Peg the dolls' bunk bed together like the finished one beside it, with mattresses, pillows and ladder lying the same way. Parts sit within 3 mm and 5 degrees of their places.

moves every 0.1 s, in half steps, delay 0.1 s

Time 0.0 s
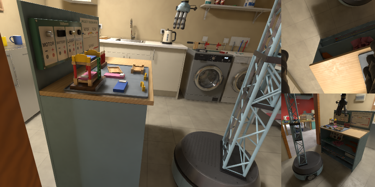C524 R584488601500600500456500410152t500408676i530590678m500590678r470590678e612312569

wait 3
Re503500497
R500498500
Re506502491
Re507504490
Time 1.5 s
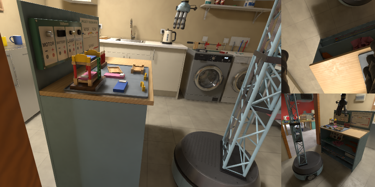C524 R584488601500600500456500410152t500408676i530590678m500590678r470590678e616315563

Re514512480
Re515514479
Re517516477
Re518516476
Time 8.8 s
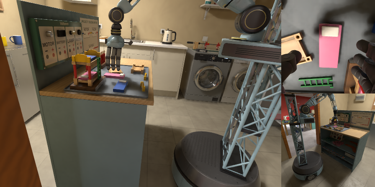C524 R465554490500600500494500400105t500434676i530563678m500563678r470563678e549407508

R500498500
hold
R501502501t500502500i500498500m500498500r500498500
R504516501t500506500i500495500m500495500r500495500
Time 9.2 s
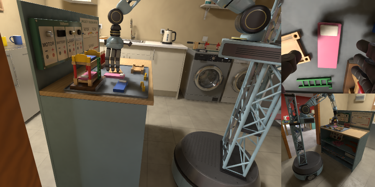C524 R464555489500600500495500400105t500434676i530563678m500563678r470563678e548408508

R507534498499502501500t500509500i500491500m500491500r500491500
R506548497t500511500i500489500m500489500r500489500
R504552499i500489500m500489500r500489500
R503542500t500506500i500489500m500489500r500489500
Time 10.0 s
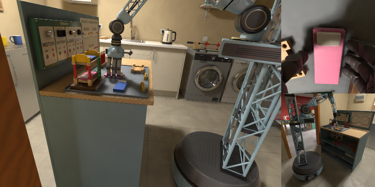C524 R465568489500600500494500400066t500450676i530540678m500540678r470540678e544415508

Rt500512500i500496500m500496500r500496500
Rt500500499i500499500m500499500r500499500
Rt500500499i500498499m500498499r500498499
R500500500t500503499i500497499m500497499r500497499
hold
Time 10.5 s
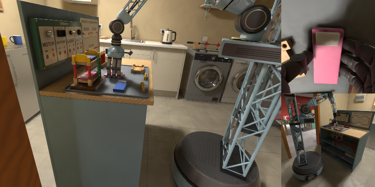C524 R465568489500600500494500400056t500457676i530536678m500536678r470536678e544415508

Rt500507499i500496500m500496500r500496500
Ri500495500m500495500r500495500
R500496500
R500482500t500507499
R501462501
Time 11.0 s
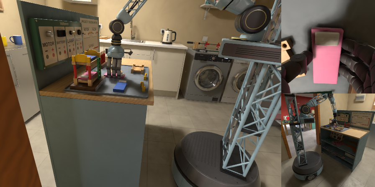C524 R465567489500600500494499400053t500457675i530534678m500534678r470534678e544415508

R504438507500506500500
R512424514501514499500
R523434531500530500500
R538456547500546500500
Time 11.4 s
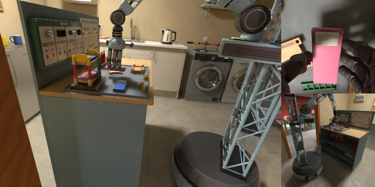C524 R467554492500600500486500401053t500458675i530534678m500534678r470534678e549407508

R545478560500554500500
R546488561500558500500
R546492561500558500500
R545492560500556500500
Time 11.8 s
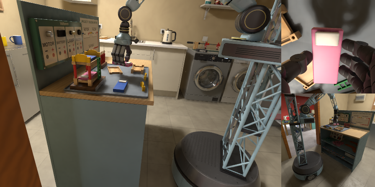C524 R476549504499600500447500415053t500458675i530534678m500534678r470534678e556397509

R545494560500556497500
R545494560500556497500
R546496561500558500500
R546498561500558500500
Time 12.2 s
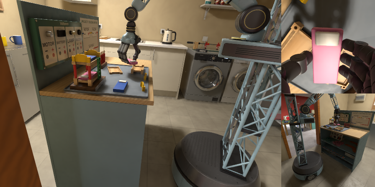C524 R486548517500600500416500445053t500458675i530534678m500534678r470534678e561392510

R548502560501556499500
R543510559501554499500
R542520554500552500500
R538530550500546500500
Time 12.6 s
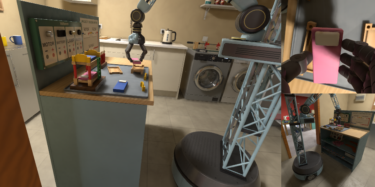C524 R497550532500600500401500490053t500458675i530534678m500534678r470534678e565390512

R526536534501530499500
R512534514501514499500
R504520504501506501500
hold
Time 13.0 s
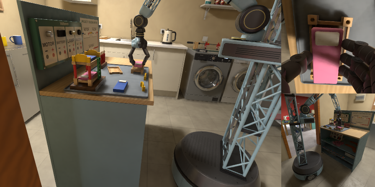C524 R500557537501600500400501505053t500458675i530534678m500534678r470534678e562393514

hold
hold
R494510500
R493520499499500501500
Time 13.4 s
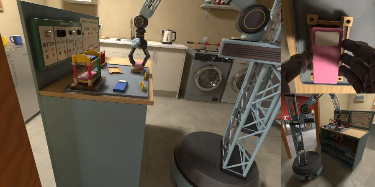C524 R500557537500600501400500505053t500458675i530534678m500534678r470534678e562393514

R494524497
R499520499
R500510500
hold
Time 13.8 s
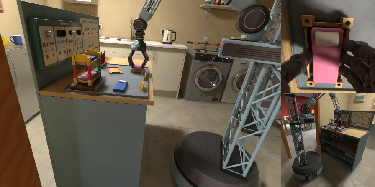C524 R499562537500600500400500505053t500458675i530534678m500534678r470534678e560396515

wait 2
R500500500t500504500i500498500m500498500r500498500
Rt500501500i500499500m500499500r500499500
Rt500499500i500501500m500501500r500501500
hold
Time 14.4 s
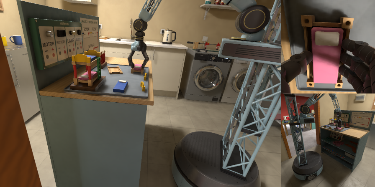C524 R499562537499600500400499505054t500457676i530534678m500534678r470534678e560396515

Rt500499500i500501500m500501500r500501500
Rt500498500i500503500m500503500r500503500
Rt500496500i500508500m500508500r500508500
Rt500497500r500507500
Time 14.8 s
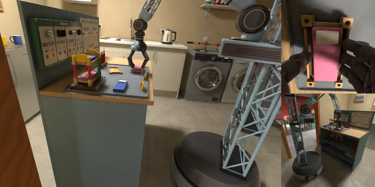C524 R499562537499600500400499505058t500455676i530536678m500536678r470537678e560396515

Rt500499500
Rt500501500
R500492500t500502500
R500474500
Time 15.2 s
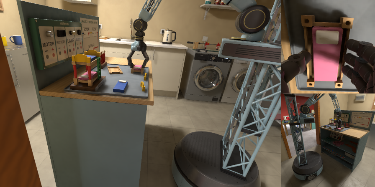C524 R499562537499600500400499505065t500454676i530542678m500542678r470542678e560396515

R500460500
R503458500
R501470501
R499484501
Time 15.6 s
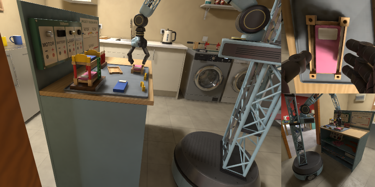C524 R499554537499600500400499505064t500455676i530542678m500543678r470542678e563392514

hold
hold
hold
R483486509496506501500i500499500m500499500r500499500
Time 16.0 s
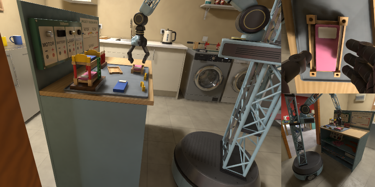C524 R499553537499600500400499505064t500455676i530542678m500543678r470542678e564391514

R461474518493514502500t500503500i500498500m500498500r500498500
R438468529490520504500t500501500
R420468534489524506500t500501500
R412468540487528507500t500504499i500497499m500497499r500497499
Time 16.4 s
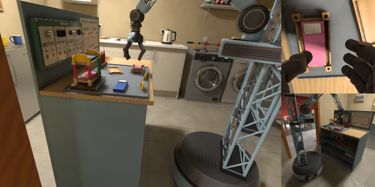C524 R489548541497600495401498517061t500456676i530541678m500541678r470541678e564392517

R410470541485530507500t500501500i500499500m500499500r500499500
R410472541485530507500t500501500
R410474541486528509500
R409474540486528509500
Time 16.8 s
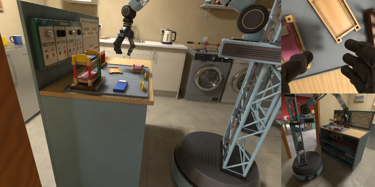C524 R469541549491598485408497538059t500458675i530540678m500540678r470540678e560400524

R410474541487530507500
R410474541487530507500
R410476538486528509500
R410482538486528509500
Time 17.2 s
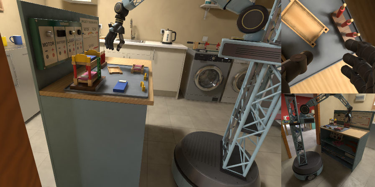C524 R446534559481596477420498560059t500458675i530540678m500540678r470540678e553415532

R416490538489528509500
R437504528490522507500
R459512516494514506500
R480510509
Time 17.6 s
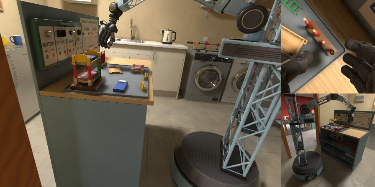C524 R433534564475593474430501571059t500458675i530540678m500540678r470540678e548427535

R494502503500502503500
hold
R501500501
R500504500t500501501i500498500m500498500r500498500
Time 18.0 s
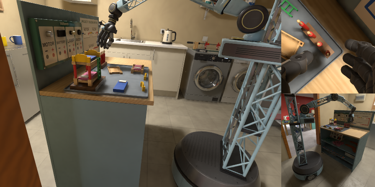C524 R431534565473593474431500573059t500458675i530540678m500540678r470540678e548430536

R499520499t500505501i500494500m500494500r500494500
R500540500t500508500i500491500m500491500r500491500
R500556500t500510500i500489500m500489500r500489500
R500560500t500511500i500489500m500489500r500489500
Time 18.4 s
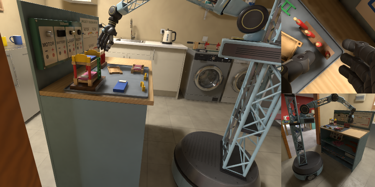C524 R431542565473593474431500573044t500464676i530531678m500532678r470531678e546434537

R500548500t500512500i500489500m500489500r500489500
R500534500t500512500i500489500m500489500r500489500
R500516500t500512500i500489500m500489500r500489500
Rt500506500i500494500m500494500r500494500
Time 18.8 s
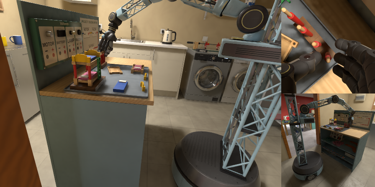C524 R431550565473593474431500573020t500476676i530520678m500520679r470520679e545438538

Rt500506500i500496500m500496500r500496500
Rt500503499i500498499m500498499r500498499
Rt500505498i500497499m500496499r500496499
Rr500497499
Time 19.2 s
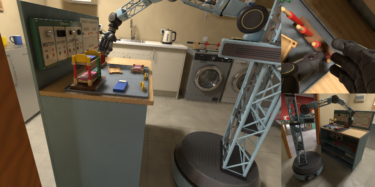C524 R431550565473593474431500573010t500482676i530514678m500516678r470514678e545438538

Ri500497499m500495498
hold
hold
R500480500m500496499
R503460500
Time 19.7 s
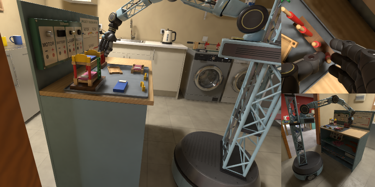C524 R431550565473593474431500573009t500483675i530511677m500515678r470512678e545438538

R508448500
R518448498
R549458495
R580466492
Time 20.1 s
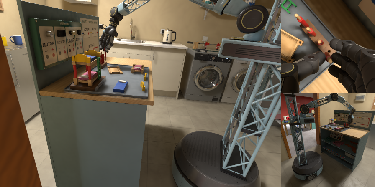C524 R434540565472593474431500573009t500483675i530511677m500516679r470512678e548430537

R603476491501500501500
R613486490e566404498
R616494487500498500500e565416499
R617496488500498500500
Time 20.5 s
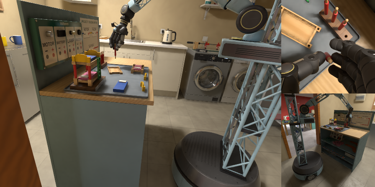C524 R460535562471592476432498573009t500483675i530511677m500516679r470512678e564405537

R619498490
R619500490500500500500
R616502487
R617504488500500500500
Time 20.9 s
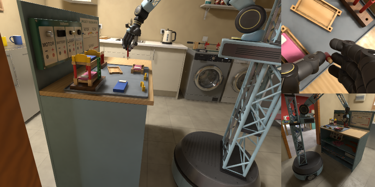C524 R482535560470592476432496573009t500483675i530511677m500516679r470512678e576393538

R614508488
R607512490501498499500m500494498
R582518490
R552524495
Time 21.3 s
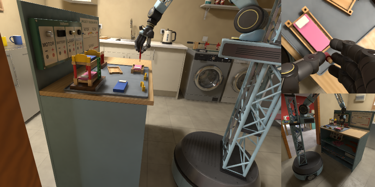C524 R506537558469592478431495573009t500483675i530511677m500515679r470512677e591384540

R525520500
R508508500500500500500
hold
hold
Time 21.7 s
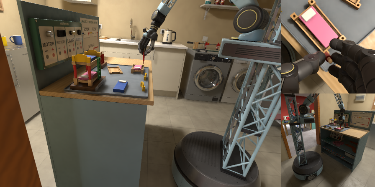C524 R511540558469592478431495572009t500483675i530511677m500515679r470512677e594383543

R499504499501500501500
R499506499504500501500
R500506497504500501500
R499508499
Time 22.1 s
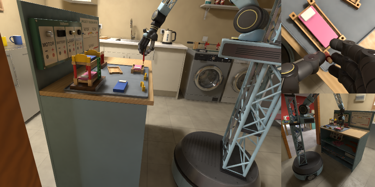C524 R511541558468593479431493572009t500483675i530511677m500515679r470512677e594383543

R500518500
R499528501
R500532500
R500528500
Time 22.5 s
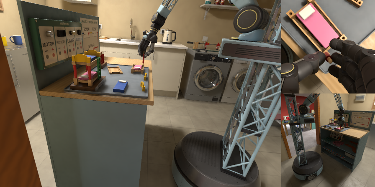C524 R511546558468593480431492572009t500483675i530511677m500515679r470512677e593385545

R501514501
hold
hold
hold
